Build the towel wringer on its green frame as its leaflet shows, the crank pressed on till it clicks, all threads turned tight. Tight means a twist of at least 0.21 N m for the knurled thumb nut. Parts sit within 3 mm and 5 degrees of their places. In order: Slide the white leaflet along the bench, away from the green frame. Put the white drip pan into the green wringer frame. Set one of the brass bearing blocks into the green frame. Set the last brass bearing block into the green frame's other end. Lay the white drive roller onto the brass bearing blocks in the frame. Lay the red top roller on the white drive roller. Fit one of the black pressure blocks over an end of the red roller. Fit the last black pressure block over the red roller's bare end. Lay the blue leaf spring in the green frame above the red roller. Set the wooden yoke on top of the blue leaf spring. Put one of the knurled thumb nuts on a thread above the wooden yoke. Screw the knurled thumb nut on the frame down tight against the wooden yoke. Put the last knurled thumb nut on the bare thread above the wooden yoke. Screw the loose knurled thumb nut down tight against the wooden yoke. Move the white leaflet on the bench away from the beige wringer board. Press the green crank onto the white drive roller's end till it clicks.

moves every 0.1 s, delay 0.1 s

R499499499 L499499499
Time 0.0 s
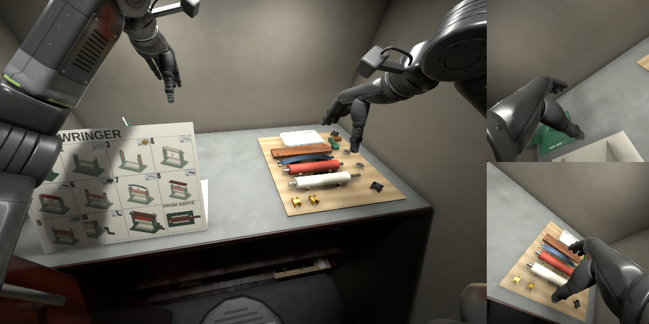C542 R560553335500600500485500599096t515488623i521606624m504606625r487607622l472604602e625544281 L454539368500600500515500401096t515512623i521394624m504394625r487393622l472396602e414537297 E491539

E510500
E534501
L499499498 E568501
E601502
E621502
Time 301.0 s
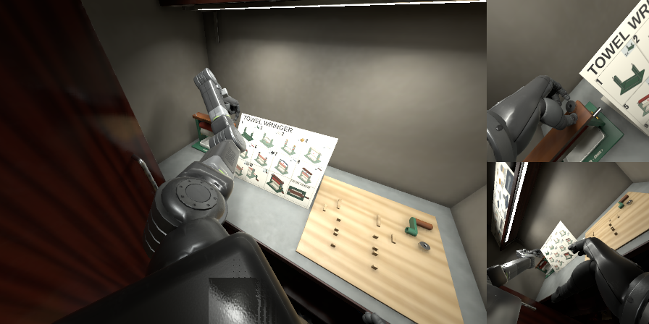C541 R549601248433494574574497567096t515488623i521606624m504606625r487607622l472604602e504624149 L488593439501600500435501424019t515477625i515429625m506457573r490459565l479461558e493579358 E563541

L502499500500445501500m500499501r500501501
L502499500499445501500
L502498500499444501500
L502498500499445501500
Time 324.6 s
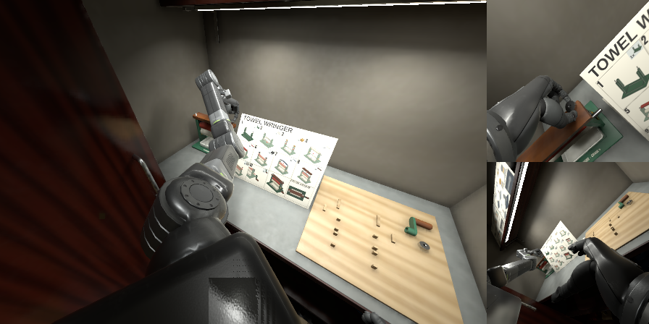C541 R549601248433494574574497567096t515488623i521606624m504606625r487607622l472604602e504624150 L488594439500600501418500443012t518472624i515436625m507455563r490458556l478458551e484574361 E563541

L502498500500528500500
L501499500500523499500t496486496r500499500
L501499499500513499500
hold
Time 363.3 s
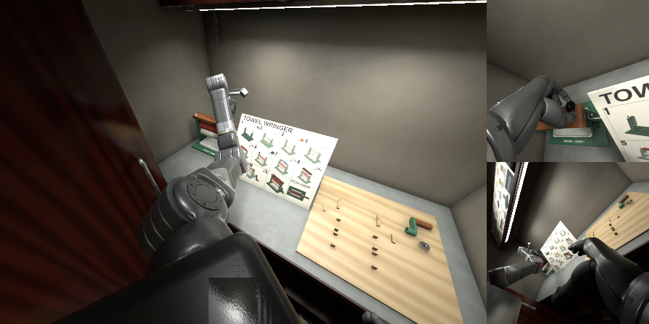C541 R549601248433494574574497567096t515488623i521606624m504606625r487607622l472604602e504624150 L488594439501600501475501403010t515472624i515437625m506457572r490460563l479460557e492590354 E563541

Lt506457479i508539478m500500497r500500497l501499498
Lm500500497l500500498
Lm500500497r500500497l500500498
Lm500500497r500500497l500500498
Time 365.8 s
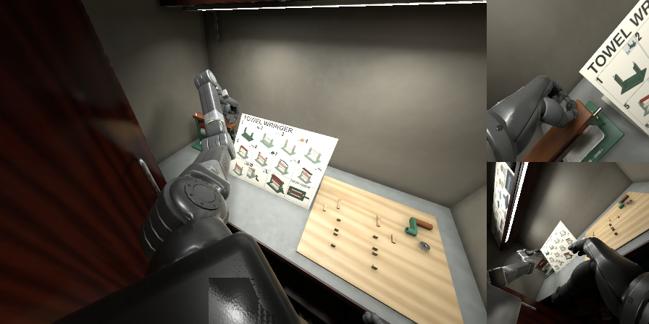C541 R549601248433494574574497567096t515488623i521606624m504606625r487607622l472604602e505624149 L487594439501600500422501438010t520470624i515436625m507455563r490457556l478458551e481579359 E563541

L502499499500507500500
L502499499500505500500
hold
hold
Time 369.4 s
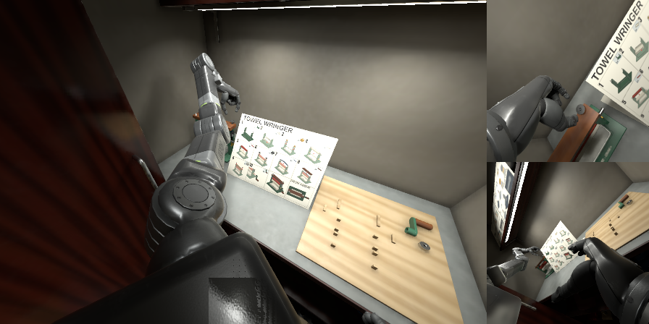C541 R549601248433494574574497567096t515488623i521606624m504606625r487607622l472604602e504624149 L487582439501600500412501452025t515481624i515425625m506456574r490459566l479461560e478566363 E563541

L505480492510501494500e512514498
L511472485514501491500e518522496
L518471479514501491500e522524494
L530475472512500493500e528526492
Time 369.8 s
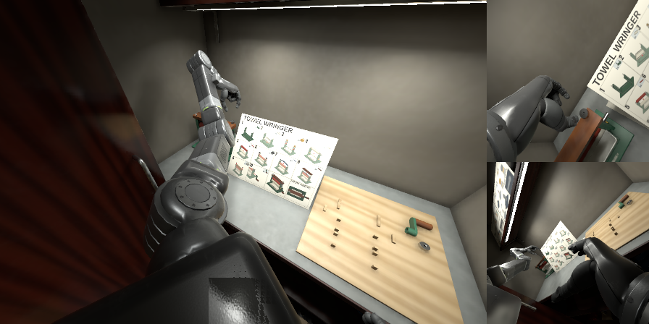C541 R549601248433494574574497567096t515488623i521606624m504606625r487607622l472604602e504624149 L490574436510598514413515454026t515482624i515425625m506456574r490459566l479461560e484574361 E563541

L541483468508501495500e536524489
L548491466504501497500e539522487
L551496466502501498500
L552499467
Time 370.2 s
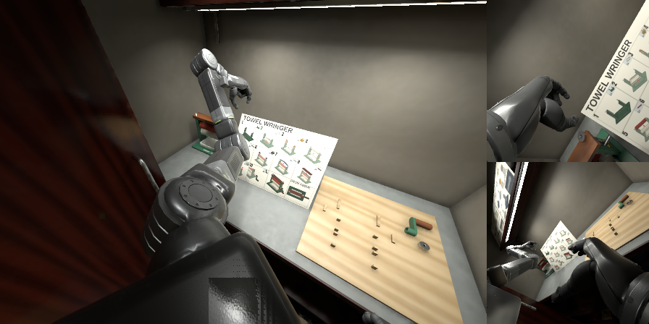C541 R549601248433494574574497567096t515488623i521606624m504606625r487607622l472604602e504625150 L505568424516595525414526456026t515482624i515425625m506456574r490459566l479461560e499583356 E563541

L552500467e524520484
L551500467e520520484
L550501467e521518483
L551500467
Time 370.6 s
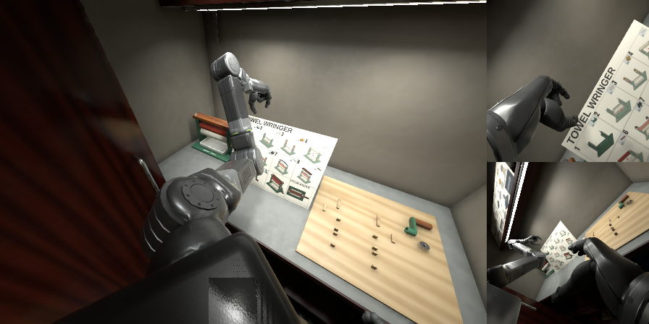C541 R549601248433494574574497567096t515488623i521606624m504606625r487607622l472604602e504625150 L525568411517595525414527457026t515482624i515425625m506456574r490459566l479461560e508591349 E563541

L551500468
L551500468
L550501467
L549501467
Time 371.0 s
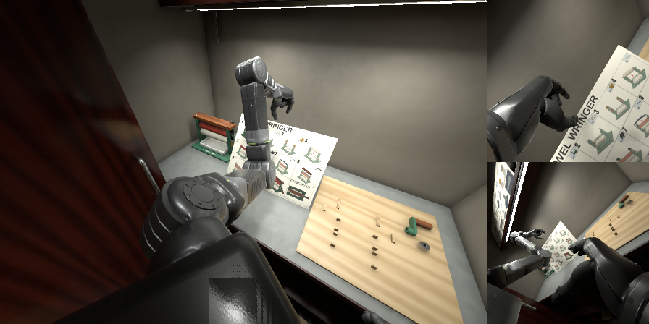C541 R549601248433494574574497567096t515488623i521606624m504606625r487607622l472604602e504624150 L544568398517595525414526457026t515482624i515425625m506456574r490459566l479461560e518595341 E563541

L550501467500501500500
L551500467e526504476
L551500466
L550500466
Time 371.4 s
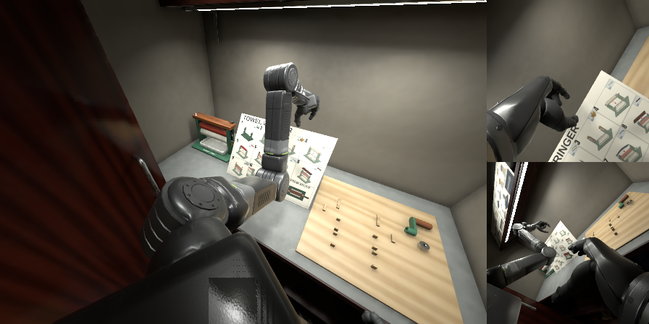C541 R549601248433494574574497567096t515488623i521606624m504606625r487607622l472604602e504624150 L564569385517595525414526457026t515482624i515425625m506456574r490459566l479461560e528597332 E563541

L550500467e510503487
L550501467e502502496
L549503468e499501500
L548505467499501500500e503499498
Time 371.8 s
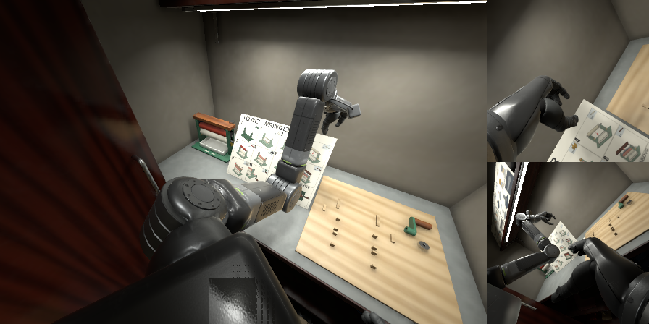C541 R549601248433494574574497567096t515488623i521606624m504606625r487607622l472604602e504624150 L583569372516595525413526457026t515482624i515425625m506456574r490459566l479461560e530598329 E563541

L547507467e504497498
L547512465499501501500e504497498
L545516466498500501500e505497497
L542520465497500501500e505497497
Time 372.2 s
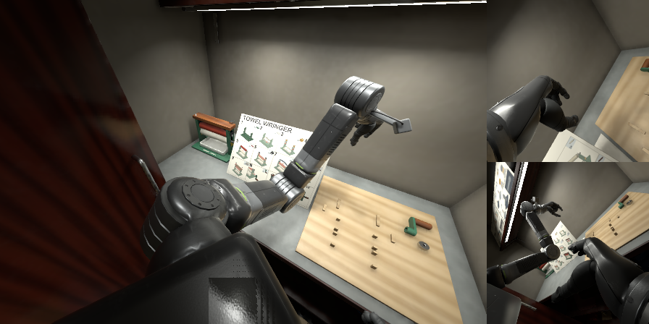C541 R549601248433494574574497567096t515488623i521606624m504606625r487607622l472604602e504624150 L602574359515596524413524458026t515482624i515425625m506456574r490459566l479461560e532597328 E563541

L540523466497500501500e505498497
L538527466497501502500e503496500
L535531466496501502500e504497499
L532534467495500502500e504497498
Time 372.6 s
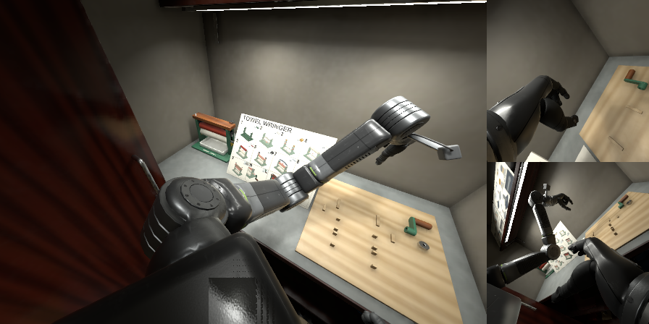C541 R549601248433494574574497567096t515488623i521606624m504606625r487607622l472604602e503624150 L617583345512597520412520457026t515482624i515425625m506456574r490459566l479461560e534595327 E563541

L531536467495500502500e506498495
L530536468495500502500e507493497
L529537468495501503500e509494493
L529538469495501503500e513497485
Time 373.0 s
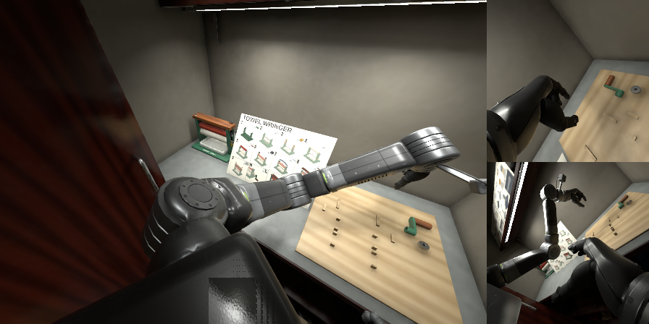C541 R549601248433494574574497567096t515488623i521606624m504606625r487607622l472604602e503624150 L629598331508599514412514455026t515482624i515425625m506456574r490459566l479461560e537593325 E563541

L530538467495501502500
L530537467495500502500
L530537467495500502500
L529538467495500503500e520490472
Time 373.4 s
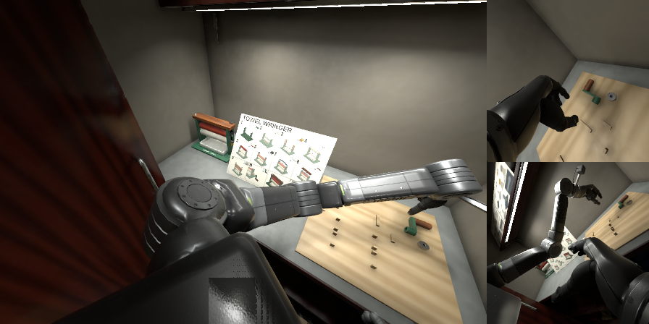C541 R549601248433494574574497567096t515488623i521606624m504606625r487607622l472604602e503624150 L641613318504600507411507455026t515482624i515425625m506456574r490459566l479461560e544592314 E563541

L528536469496500503500e519482477
L523528475497500502500e518479482
L517521483497500501500e514483485
L509510492e507490491
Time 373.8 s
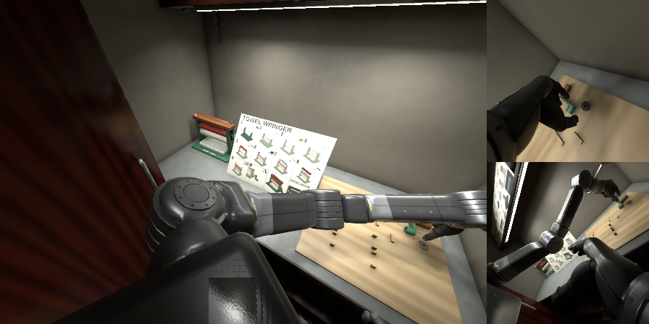C541 R549601248433494574574497567096t515488623i521606624m504606625r487607622l472604602e503625150 L650627307500600502411501455026t515482624i515425625m506456574r490459566l479461560e551585306 E563541

hold
hold
L499499501
hold
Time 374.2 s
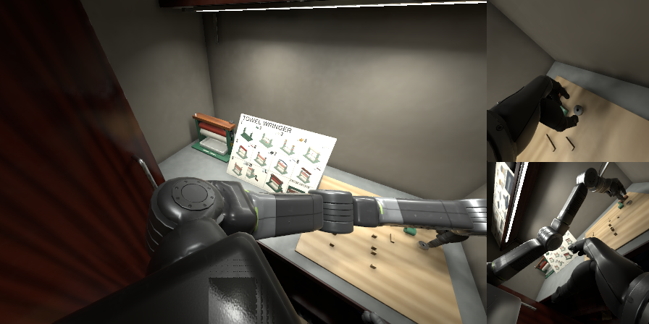C541 R549601248433494574574497567096t515488623i521606624m504606625r487607622l472604602e503624150 L652629305500600500411500455026t515482624i515425625m506456574r490459566l479461560e552584305 E563541

L499506501
L498519502e498502503
L498528503e498501504
L499527503e500499502
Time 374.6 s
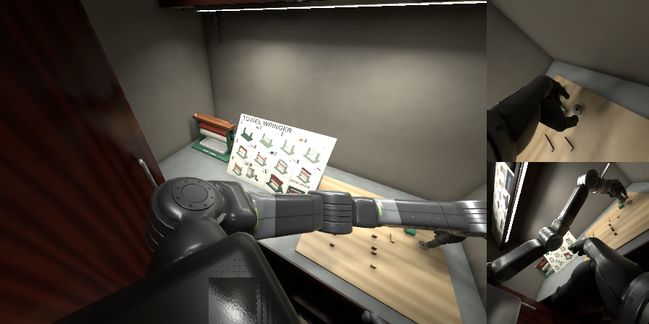C541 R549601248433494574574497567096t515488623i521606624m504606625r487607622l472604602e503625151 L652634305500600500411500455026t515482624i515425625m506456574r490459566l479461560e551585306 E563541

L500518501e500500498
L499508500
hold
hold
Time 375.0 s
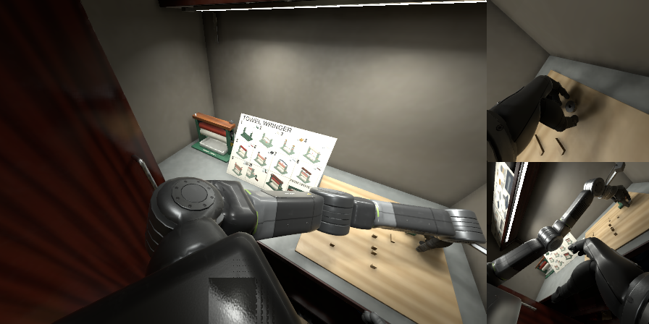C541 R549601248433494574574497567096t515488623i521606624m504606625r487607622l472604602e503624150 L652640306500600500411500455026t515482624i515425625m506456574r490459566l479461560e551585306 E563541

hold
hold
hold
L498500502
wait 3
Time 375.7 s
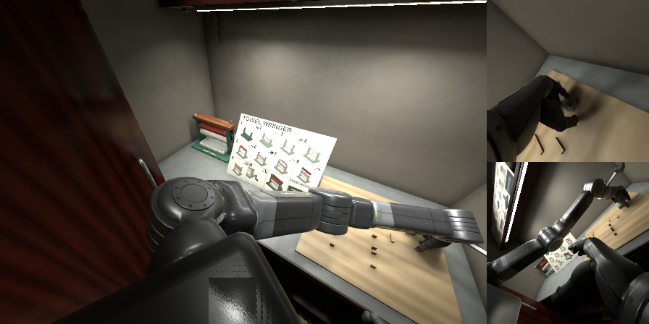C541 R549601248433494574574497567096t515488623i521606624m504606625r487607622l472604602e503624150 L651640306500600500411500455026t515482624i515425625m506456574r490459566l479461560e551585306 E563541

Lt500495500i500505500
hold
Lt500495500i500505500
Lt500496500i500505500
Lt500496500i500505500
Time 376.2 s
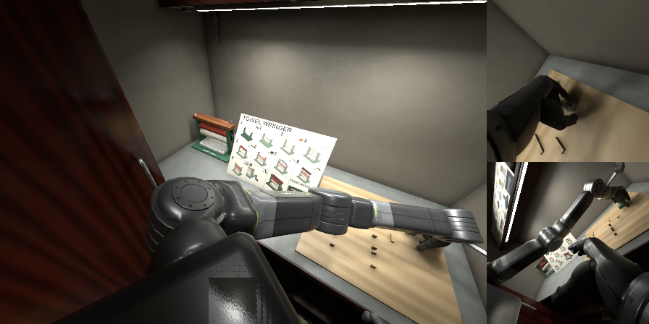C541 R549601248433494574574497567096t515488623i521606624m504606625r487607622l472604602e503624150 L651640306500600500411500455019t515477624i515430626m506456574r490459566l479461560e551585306 E563541

Lt500496500i500505500
Lt500496500i500506500
Lt500495500i500501500
Lt500497499i500504499
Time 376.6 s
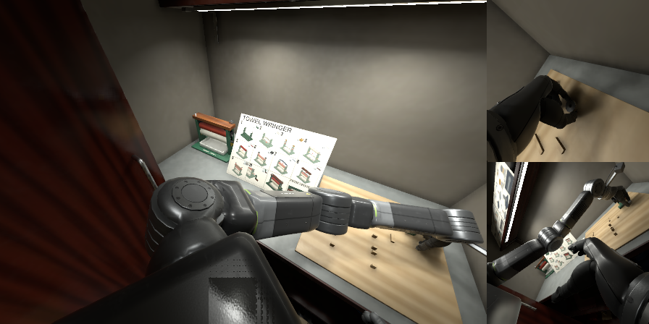C541 R549601248433494574574497567096t515488623i521606624m504606625r487607622l472604602e503624150 L651640306500600500411500455014t515474625i515434626m506456574r490459566l479461560e551585306 E563541

Lt500493498i501508497m500500498r500500498l500500498
Lt501489497i502513496m500500497r500500497
Lm500500497l501500497
Lt501488497m500500497r500500497
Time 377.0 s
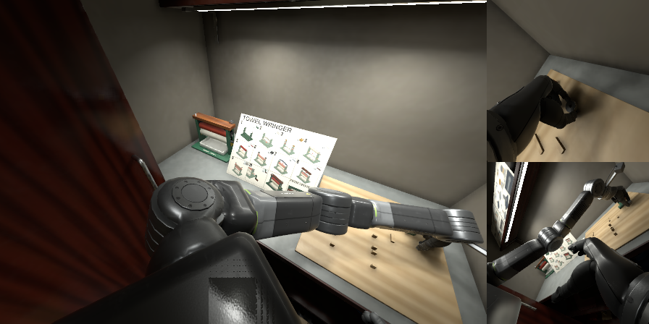C541 R549601248433494574574497567096t515488623i521606624m504606625r487607622l472604602e503624150 L651640306500600500411500455012t515473624i516436625m506456572r490459564l479461558e551585306 E563541

Lm500500497r500500497l501499497
Lm500500497
Lm500500497r500500497l500500498
L499494501m500500497l500500498
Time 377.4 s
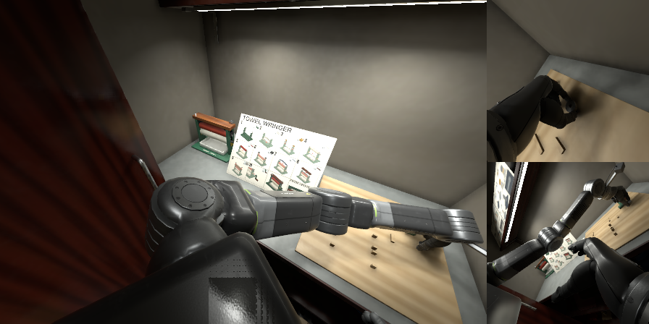C541 R549601248433494574574497567096t515488623i521606624m504606625r487607622l472604602e503624150 L651640306500600500411500455012t515473624i516435625m506456569r490460561l479460555e551585306 E563541

L499480501m500500497r500499497l500500498e500489512
L500469501e501481516
L500466500m500500497r499499498l500499498e501479515
L499475500e501486509
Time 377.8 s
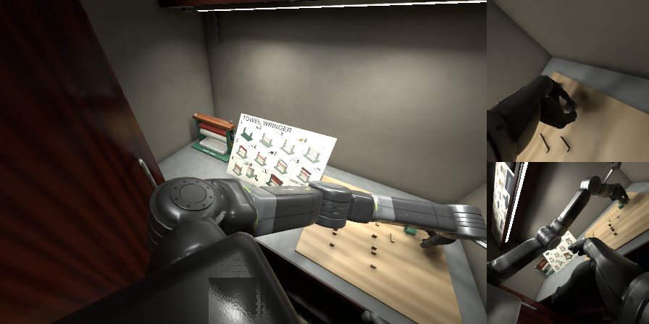C541 R549601248433494574574497567096t515488623i521606624m504606625r487607622l472604602e503624150 L651633306500600500411500455012t515473624i516435625m506456565r491459558l479460552e551580311 E563541

L499486500
Lm500499499r500499499l500499499
hold
hold
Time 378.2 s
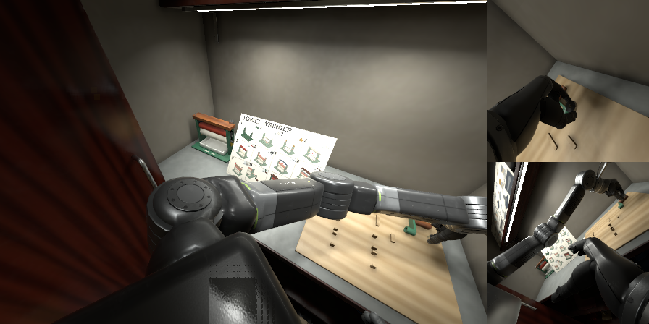C541 R549601248433494574574497567096t515488623i521606624m504606625r487607622l472604602e503624150 L651628306500600500411500455012t515473624i516435625m506455563r490458556l478459551e552578312 E563541

L489489508500496500500
L478478517500492500500
L467469526500489499500
L462466529500488499500
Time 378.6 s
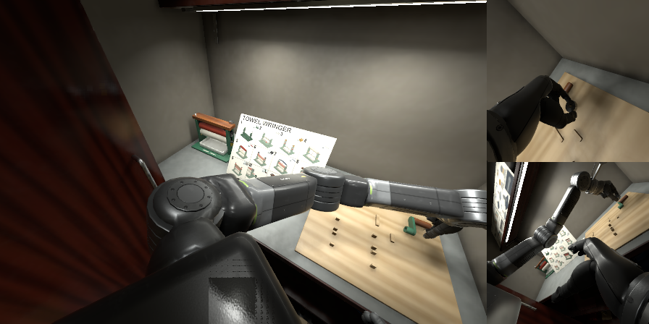C541 R549601248433494574574497567096t515488623i521606624m504606625r487607622l472604602e503624150 L644621312501600500415501447012t515473624i516435625m506455563r490458556l478458551e547579321 E563541

L460464530502489498500
L460462529505490497500e472493538
L460463528508491495500e471492536
L459463528510492493500e469493534
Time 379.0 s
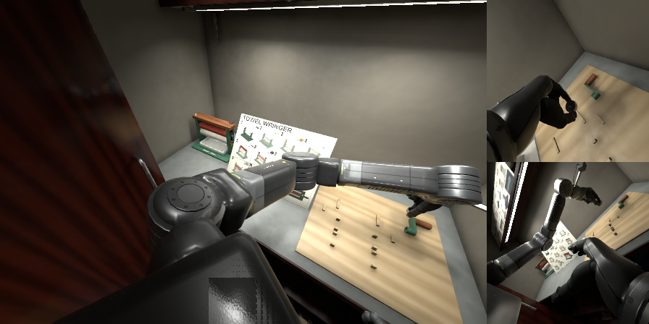C541 R549601248433494574574497567096t515488623i521606624m504606625r487607622l472604602e503624150 L629607323506600507423509436012t515473624i516435625m506455563r490458556l478458551e537577336 E563541

L459464527512494491500e467493532
L459463527514495489500
L459463527515495489500
L460464527516495488500
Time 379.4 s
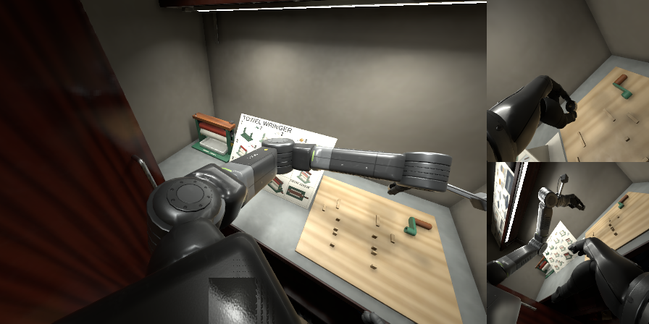C541 R549601248433494574574497567096t515488623i521606624m504606625r487607622l472604602e504624150 L614593335519595525431531434012t515473624i516435625m506455563r490458556l478458551e523575348 E563541

L461465526517496488500
L461466525517496488500
L461466526517496488500e462488519
L463467525516497489500
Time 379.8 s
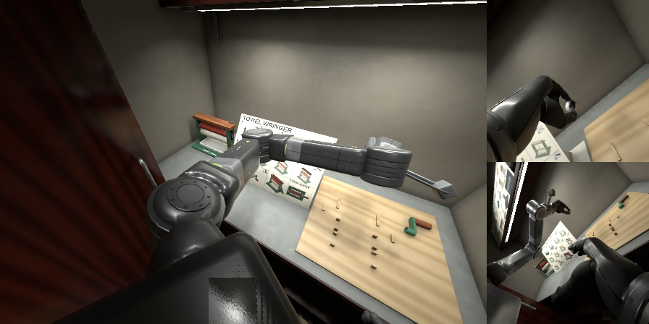C541 R549601248433494574574497567096t515488623i521606624m504606625r487607622l472604602e504624150 L599579346532582547443556441012t515473624i516435625m506455563r490458556l478458551e509571357 E563541

L469472521513497491500
L478479515509498493500
L489489508505498496500
hold
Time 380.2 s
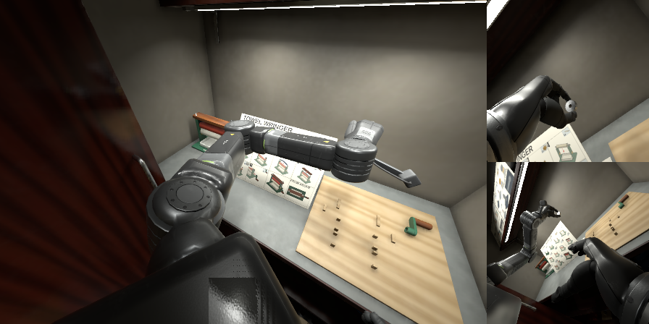C541 R549601248433494574574497567096t515488623i521606624m504606625r487607622l472604602e504624150 L590570353539571558451570448012t515473624i516435625m506455563r490458556l478458551e498568360 E563541

L501499499501500500500
hold
hold
Le502506498
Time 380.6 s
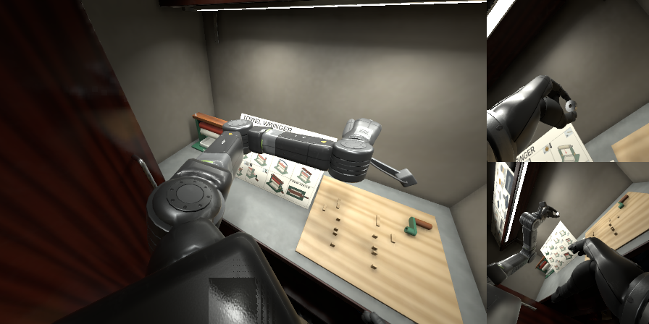C541 R549601248433494574574497567096t515488623i521606624m504606625r487607622l472604602e504624150 L590570353539571559451570448012t515473624i516435625m506455563r490458556l478458551e498569361 E563541

Le503519495
L502500499e505531491
Le506536488
Le507538485
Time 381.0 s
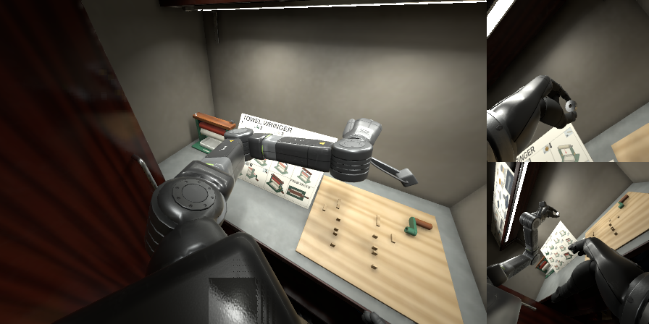C541 R549601248433494574574497567096t515488623i521606624m504606625r487607622l472604602e504624150 L590570353539571558451570448012t515473624i516435625m506455563r490458556l478458551e500578358 E563541

Le508539482
Le509539479
Le511539475
Le512538472
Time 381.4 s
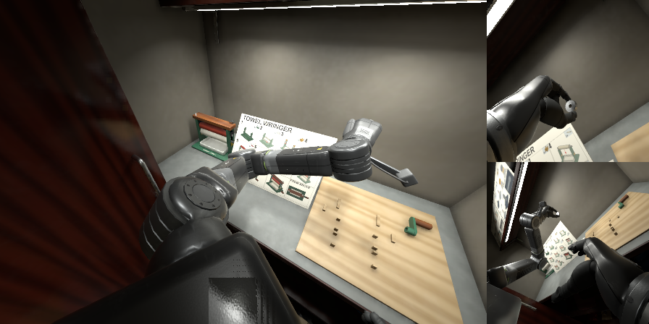C541 R549601248433494574574497567096t515488623i521606624m504606625r487607622l472604602e504624150 L590570353539571558451570448012t515473624i516435625m506455563r490458556l478458551e503594350 E563541

Le514538468
Le515536464
Le517534460
Le518531458
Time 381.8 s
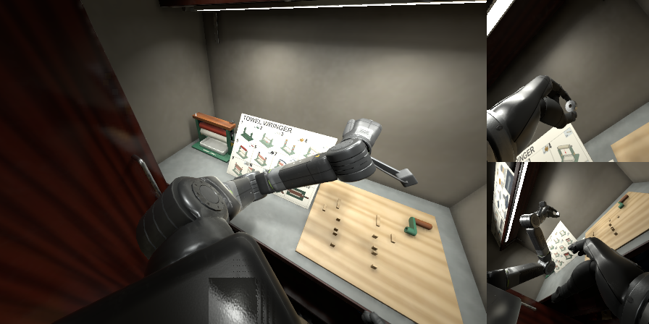C541 R549601248433494574574497567096t515488623i521606624m504606625r487607622l472604602e504624150 L590570353539571558451570448012t515473624i516435625m506455563r490458556l478458551e509608336 E563541

Le520528454
Le521524451
Le521519449
L500500500e518513456
